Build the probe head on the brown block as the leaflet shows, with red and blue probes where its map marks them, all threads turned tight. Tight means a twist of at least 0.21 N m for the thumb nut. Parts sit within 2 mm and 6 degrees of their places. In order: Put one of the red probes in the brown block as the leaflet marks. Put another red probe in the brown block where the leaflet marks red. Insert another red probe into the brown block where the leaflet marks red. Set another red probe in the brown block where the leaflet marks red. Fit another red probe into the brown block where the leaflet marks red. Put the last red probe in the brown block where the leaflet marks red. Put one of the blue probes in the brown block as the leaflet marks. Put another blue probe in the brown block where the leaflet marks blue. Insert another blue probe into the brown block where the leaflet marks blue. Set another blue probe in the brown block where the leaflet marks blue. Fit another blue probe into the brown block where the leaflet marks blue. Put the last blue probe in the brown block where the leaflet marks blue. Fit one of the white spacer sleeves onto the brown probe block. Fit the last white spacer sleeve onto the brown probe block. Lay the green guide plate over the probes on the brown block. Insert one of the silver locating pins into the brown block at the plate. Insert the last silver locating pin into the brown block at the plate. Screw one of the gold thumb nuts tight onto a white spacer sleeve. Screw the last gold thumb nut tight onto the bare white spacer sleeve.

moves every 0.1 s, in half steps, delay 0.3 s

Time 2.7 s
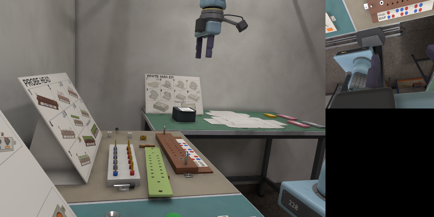C510 R533489418499600500478500598072e610433390

hold
B500497500
B500489500
B500478500
B500466500
B499457500
B499449500
B500442500
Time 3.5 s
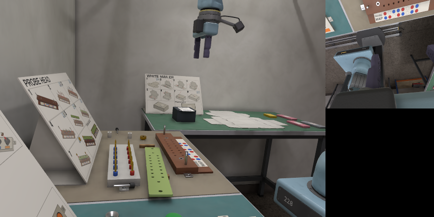C510 R532489424499600500478500598072e609433395

B500438500
B499436500
B499436499
B500439499
B500441500
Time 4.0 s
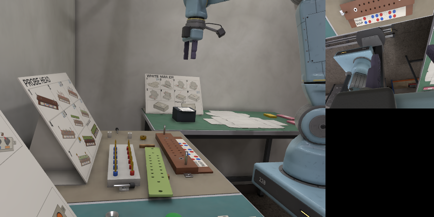C510 R526489454499600500478500598072e603433422

B499446500
B499455500
B500465500
B500476500
hold
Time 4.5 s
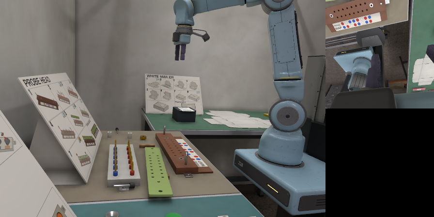C510 R520489486499600500478500598072e597433455

hold
hold
hold
hold
hold
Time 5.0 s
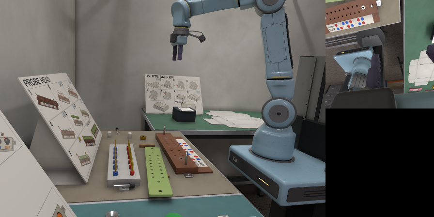C510 R518489493499600500478500598072e594433466

R489516485500506500460
R476534465500514500460
R463550446500520500460
R455562435500524500460
R451568428500524500461
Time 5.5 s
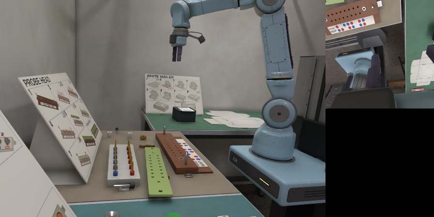C510 R516492491499600500481500598069e594433465

R450570426500524500500
R450570426502526501500
R450570429500526503500
R452570426499526502500
R451570428500526500500
